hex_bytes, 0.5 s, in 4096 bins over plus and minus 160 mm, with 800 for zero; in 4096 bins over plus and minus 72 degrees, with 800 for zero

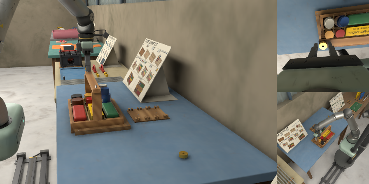R -227 260 1272, 0 100 0, 24 0 -97, 35. Base. Camera 441, 0 28 96, 100 0 0

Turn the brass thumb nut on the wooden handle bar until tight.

8017FE8068037FF19CAEB800800800
